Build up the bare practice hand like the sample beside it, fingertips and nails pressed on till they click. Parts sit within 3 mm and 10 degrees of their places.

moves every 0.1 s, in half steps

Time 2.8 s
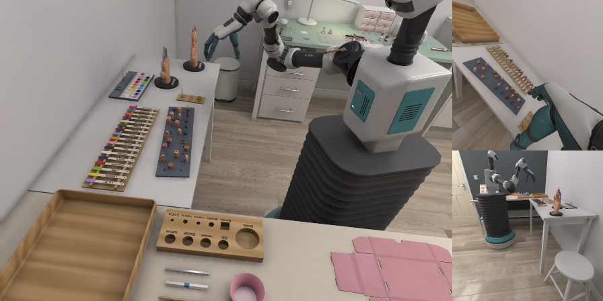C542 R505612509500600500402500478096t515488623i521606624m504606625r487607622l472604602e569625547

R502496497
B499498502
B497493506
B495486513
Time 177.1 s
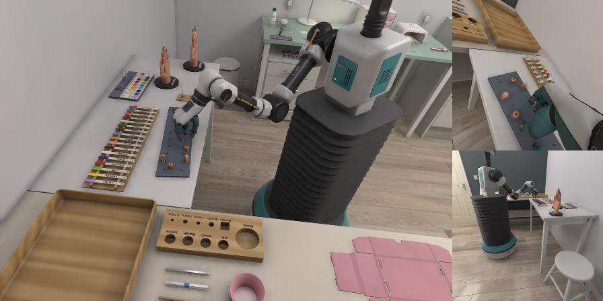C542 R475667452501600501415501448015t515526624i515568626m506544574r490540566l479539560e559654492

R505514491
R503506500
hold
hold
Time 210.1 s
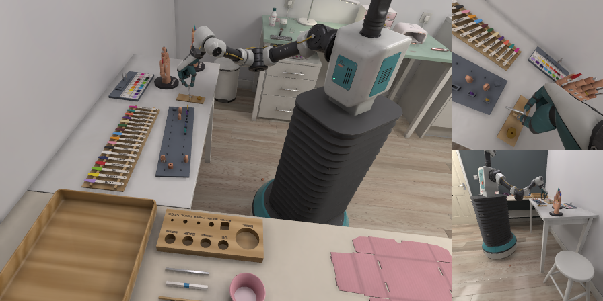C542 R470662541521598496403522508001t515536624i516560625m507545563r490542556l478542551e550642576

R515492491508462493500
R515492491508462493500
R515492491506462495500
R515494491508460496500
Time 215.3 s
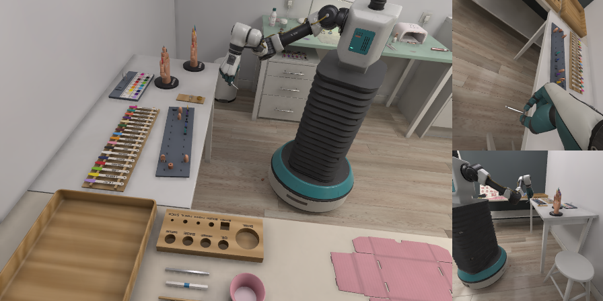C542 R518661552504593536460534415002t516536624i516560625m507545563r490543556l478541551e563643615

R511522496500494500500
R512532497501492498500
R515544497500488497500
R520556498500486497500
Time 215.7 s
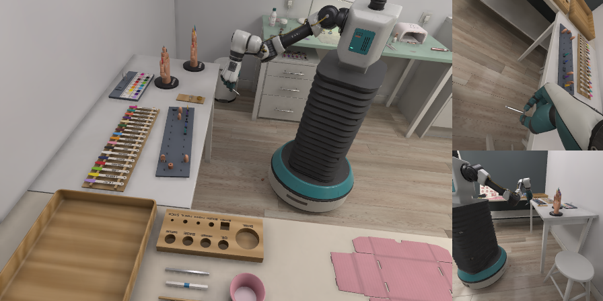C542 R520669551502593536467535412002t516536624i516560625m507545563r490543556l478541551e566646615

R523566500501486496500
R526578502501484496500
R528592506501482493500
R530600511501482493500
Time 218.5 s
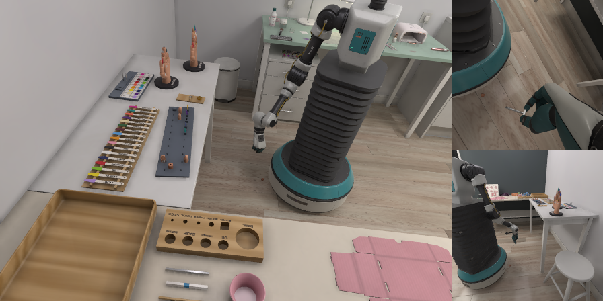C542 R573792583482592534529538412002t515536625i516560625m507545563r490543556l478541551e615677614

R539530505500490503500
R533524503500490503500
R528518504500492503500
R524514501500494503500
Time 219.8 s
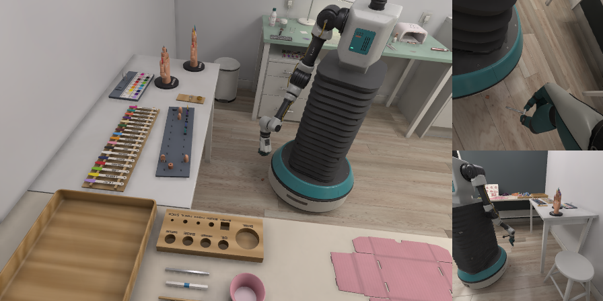C542 R581798584477592532535539415002t515536624i516560625m507545563r490543556l478541551e618678609

hold
hold
hold
hold
R502502501e500506500
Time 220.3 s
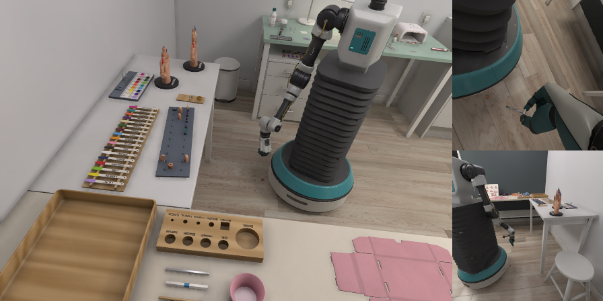C542 R581799583477592532535539415001t515536624i516560625m507545563r490543556l478541551e618678608

R503512502e499516502
R503524502e500528503
R503532502e502540507
R502542501503500500500e499546502
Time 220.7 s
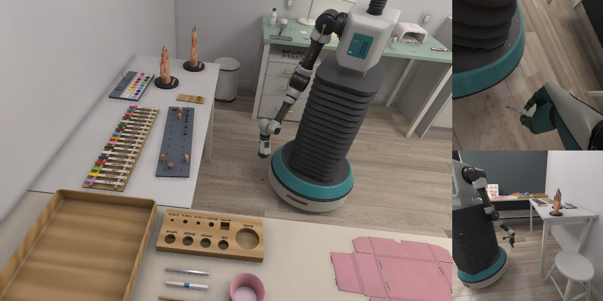C542 R581804584477592533535539415001t515536624i516560625m507545563r490543556l478541551e618683609

R502550504e495550494
R500552500e492550491
R500546503e498548503
R500540500e503548510
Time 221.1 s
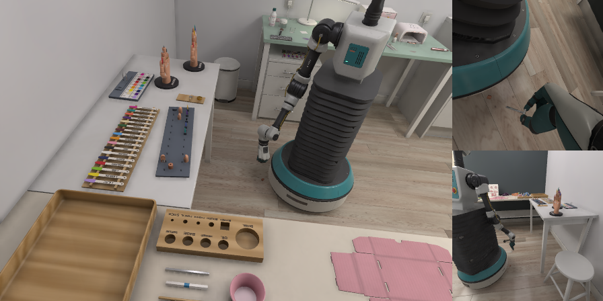C542 R581816585478591534535540415001t515536624i516560625m507545563r490543556l478541551e618693608

R502540501e503548512
R502542501e503550510
R502544504e501550508
R502540501e503550510
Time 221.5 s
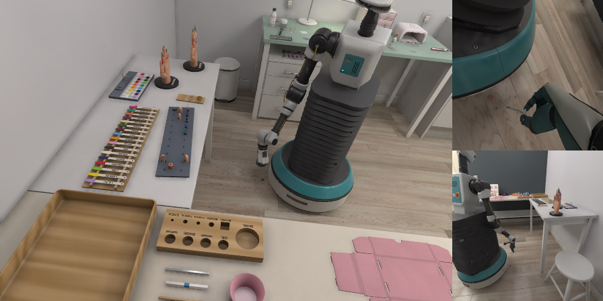C542 R582825585478591534535540415001t515536624i516560625m507545563r490543556l478541551e618703610

R502536501500500500500e503548512
R500538500e503548510
R502538501e503548510
R500540500e499548507
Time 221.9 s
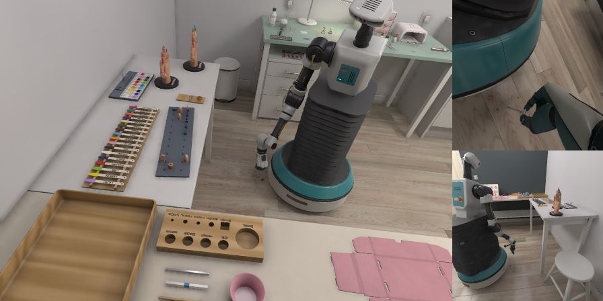C542 R582834585478591534535540415001t515536624i516560625m507545563r490543556l478541551e619713612

R500538500e501546508
R500538500e501548511
R500538500e503548510
R500540500e501548508
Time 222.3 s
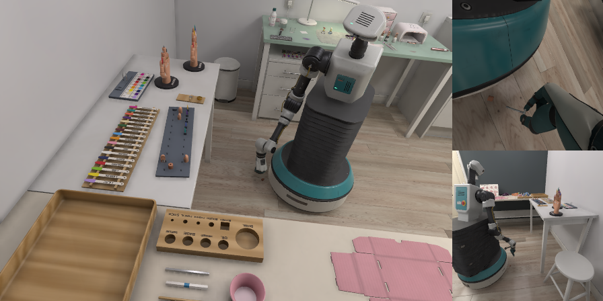C542 R582843585478591534535540415001t515536624i516560625m507545563r490543556l478541551e620723614

R500538497e501548508
R500536497e501548511
R498536499e501548511
R498538499e500548510
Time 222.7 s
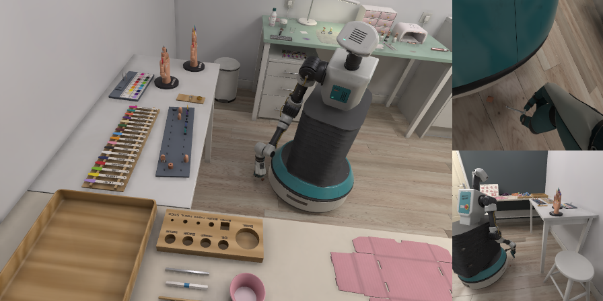C542 R581851585478591534535540415001t515536624i516560625m507545563r490543556l478541551e620732616

R498536496e500548510
R499530494499500502500e502546514
R498520496e502536517
R496510495497500500500e500522510
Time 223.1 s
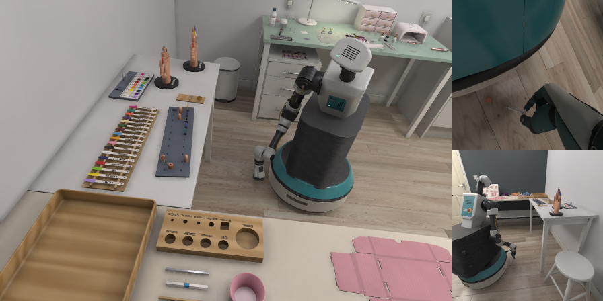C542 R581857584478591534535540415001t515536624i516560625m507545563r490543556l478541551e621741619

R495500494
hold
R502498501
hold
hold
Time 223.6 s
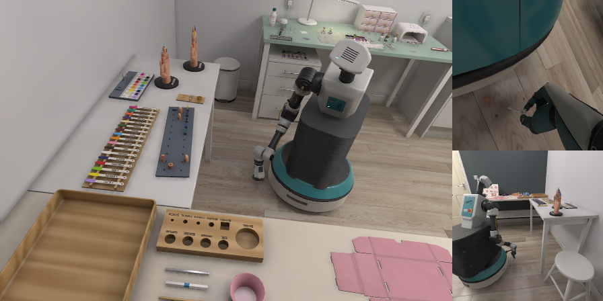C542 R580857583478592533535539415001t515536624i516560625m507545563r490543556l478541551e621742619

R503506502502500497500
R506514505505498494500t500510497i502488496
R508520506507498488500
R511526509509498485500
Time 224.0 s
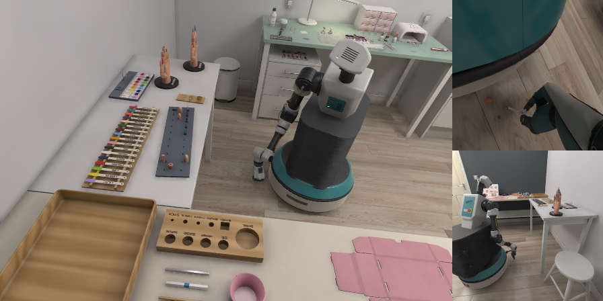C542 R582860584482592535538539416002t515536624i516560625m507545563r490543556l478541551e619744616

R508530509511498483500
R511532509512496481500
R511528509511496483500
R509526507509498485500
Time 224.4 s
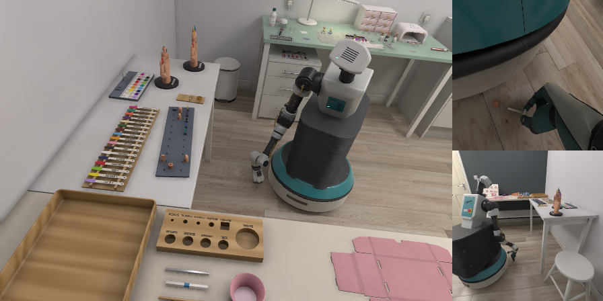C542 R584866586492591542545541420002t515536624i516560625m507545563r490543556l478541551e612747606

R508520506507498488500
R505512504506498492500
R505504504504500495500
hold
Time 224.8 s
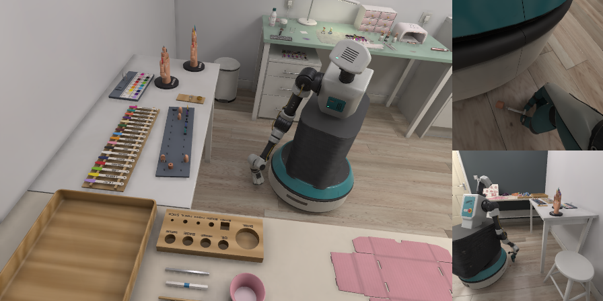C542 R585870587498589545548541422002t515536624i516560625m507545563r490543556l478541551e608748598

hold
hold
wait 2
Rt502510497i502489497
hold
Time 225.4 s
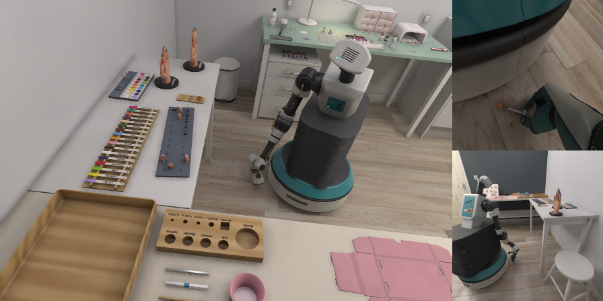C542 R585870587498589545548541422002t515536624i516560625m507545563r490543556l478541551e608748598

hold
R502498501
R503500502
R506500502
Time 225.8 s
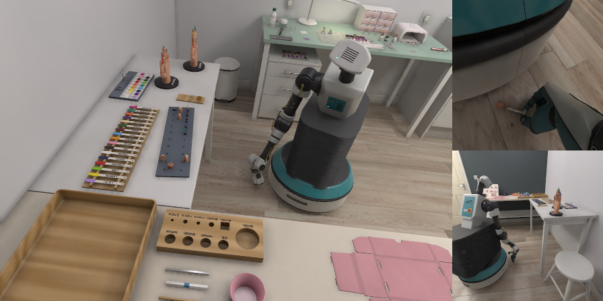C542 R586870587498589546548541422002t515536624i516560625m507545563r490543556l478541551e607748597

R506500502
hold
R502498501
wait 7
R501496498
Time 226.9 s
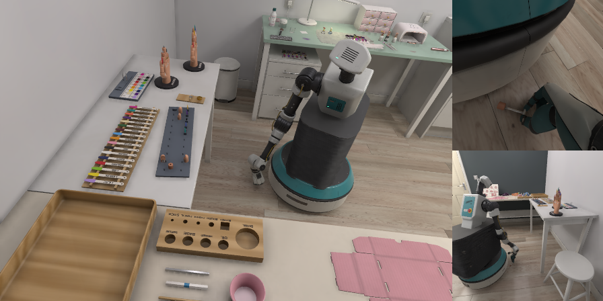C542 R586871588498589545548541422002t515536624i516560625m507545563r490543556l478541551e608748597

hold
R503496500
hold
R504498501
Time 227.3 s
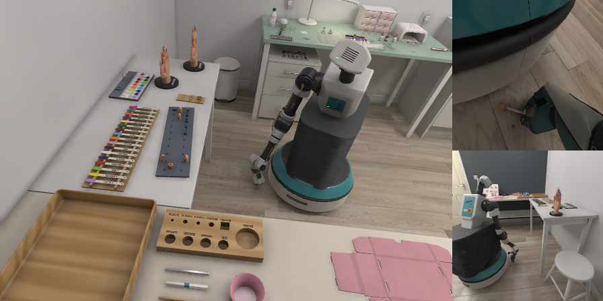C542 R587871588498589546548541422002t515536624i516560625m507545563r490543556l478541551e608748597

hold
R503496502
R503496502
R504498505
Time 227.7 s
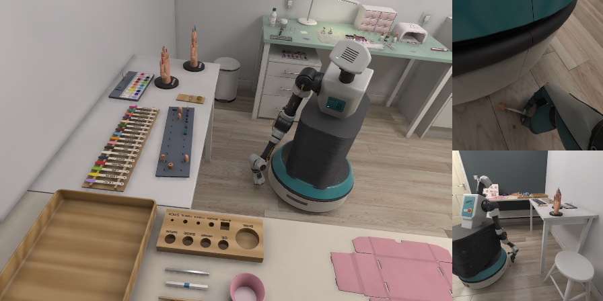C542 R587871588498589546548541422002t515536624i516560625m507545563r490543556l478541551e608748597

hold
R502496501
R502496501
hold
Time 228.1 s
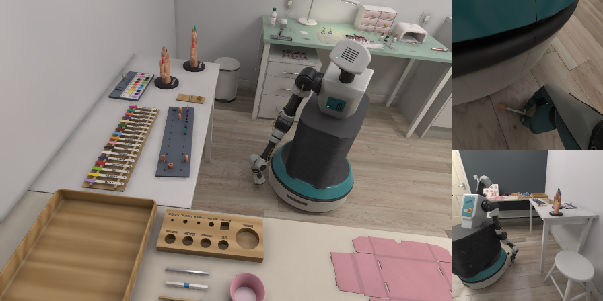C542 R588871588498589546548541422002t515536624i516560625m507545563r490543556l478541551e608748597

hold
hold
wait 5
R502494501t502510497i501489496
hold
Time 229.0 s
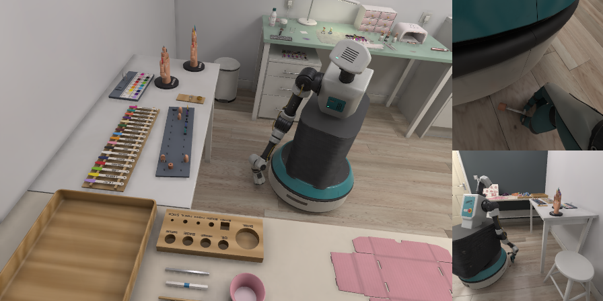C542 R588871588498589545548541422002t515536624i516560625m507545563r490543556l478541551e609748598

hold
hold
R502496501
R503496502
